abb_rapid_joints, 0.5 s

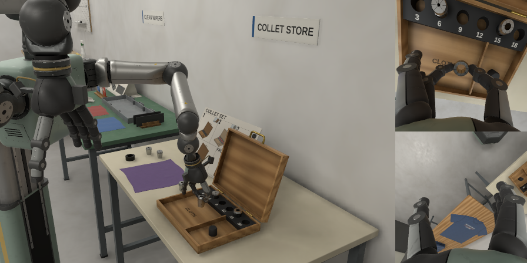R joints -16 146 13 84 -83 54 12, 481 -469 526, 0 0 -100, 0 100 0, 126, tips 0 -75 145, 23 74 147, 0 74 147, -23 74 147. L joints 91 23 -116 92 -71 -12 -55, 559 172 96, 15 18 -97, 82 -57 2, 26, tips 0 23 144, 23 -79 145, 0 -21 146, -23 -82 144. Torso joints 832. Base. Camera 882 -982 788, -26 90 -34, 96 28 -1
T_ROB_R: MoveAbsJ [-16.1,146.4,12.5,83.8,-83.1,54.3,12.5], vmax, fine, tool0;
T_ROB_R: g_MoveTo 126.1;
T_ROB_R: Set_thumb [0.0,-75.3,145.1];
T_ROB_R: Set_index [23.0,73.6,146.7];
T_ROB_R: Set_middle [0.0,73.7,146.7];
T_ROB_R: Set_ring [-23.0,73.7,146.7];
T_ROB_L: MoveAbsJ [91.2,23.4,-115.6,92.2,-71.4,-12.1,-55.2], vmax, fine, tool0;
T_ROB_L: g_MoveTo 25.9;
T_ROB_L: Set_thumb [0.0,22.7,144.4];
T_ROB_L: Set_index [23.0,-79.3,144.9];
T_ROB_L: Set_middle [0.0,-20.9,146.2];
T_ROB_L: Set_ring [-23.0,-82.3,143.6];
Set_torso [831.9];
Set_base [0.0,0.0,0.0];

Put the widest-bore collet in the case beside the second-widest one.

T_ROB_R: MoveAbsJ [-15.9,146.4,12.7,84.0,-83.2,54.3,12.7], vmax, fine, tool0;
T_ROB_L: MoveAbsJ [89.7,2.9,-118.1,76.2,-74.2,-15.7,-60.2], vmax, fine, tool0;
T_ROB_L: g_MoveTo 11.0;
T_ROB_L: Set_thumb [0.0,8.0,139.7];
T_ROB_L: Set_index [23.0,-79.9,144.6];
T_ROB_L: Set_middle [0.0,1.1,138.0];
T_ROB_L: Set_ring [-23.0,-82.0,143.7];
Set_base [0.1,0.0,0.0];
